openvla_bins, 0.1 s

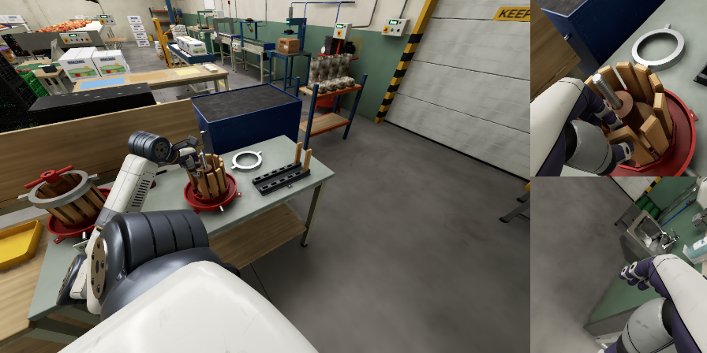R 612 157 -21, 0 74 68, 76 -44 48, 96, tips 15 -12 123, 21 106 124, 4 106 125, -13 107 122, -28 104 102. L -242 -13 682, 24 70 67, 7 68 -73, 1, tips 15 -34 124, 16 -56 125, 6 -45 63, -10 -43 56, -22 -42 51. Head 50 43. Camera 649, 0 -74 -68

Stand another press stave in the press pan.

128 128 128 128 128 128 255 128 128 128 128 128 128 128 128 128 128 128 128 128 128 128 128 129 129 128 128 128 0 128 128 128 128 128 128 128 128 128 128 128 128 128 128 128 128 128
